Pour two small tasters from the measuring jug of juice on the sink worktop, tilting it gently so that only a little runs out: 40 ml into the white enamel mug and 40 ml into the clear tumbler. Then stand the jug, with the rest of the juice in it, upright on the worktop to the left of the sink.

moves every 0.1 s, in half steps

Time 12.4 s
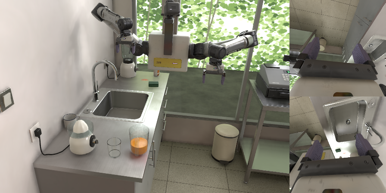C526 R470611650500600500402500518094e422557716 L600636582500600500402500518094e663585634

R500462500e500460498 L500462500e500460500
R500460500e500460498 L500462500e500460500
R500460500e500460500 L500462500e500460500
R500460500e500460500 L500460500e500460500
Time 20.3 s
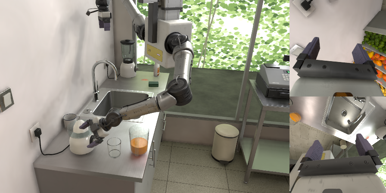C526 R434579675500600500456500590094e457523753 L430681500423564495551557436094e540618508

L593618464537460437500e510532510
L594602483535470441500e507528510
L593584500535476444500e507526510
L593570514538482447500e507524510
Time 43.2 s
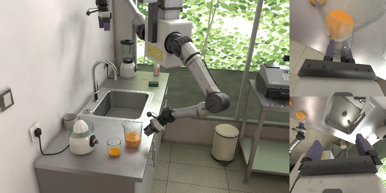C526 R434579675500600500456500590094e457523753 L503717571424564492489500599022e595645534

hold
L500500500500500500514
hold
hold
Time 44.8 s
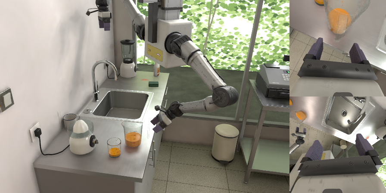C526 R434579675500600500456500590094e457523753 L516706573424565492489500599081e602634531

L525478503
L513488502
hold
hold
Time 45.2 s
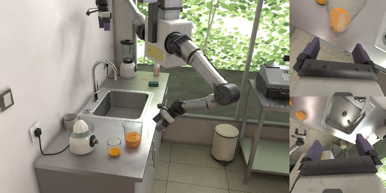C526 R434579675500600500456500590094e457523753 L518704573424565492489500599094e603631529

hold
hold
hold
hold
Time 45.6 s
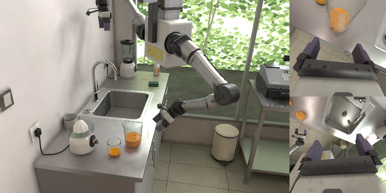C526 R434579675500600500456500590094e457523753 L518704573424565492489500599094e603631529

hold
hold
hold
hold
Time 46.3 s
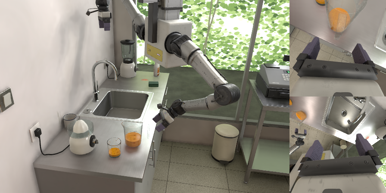C526 R434579675500600500456500590094e457523753 L518704573424565492489500599094e603631529

done
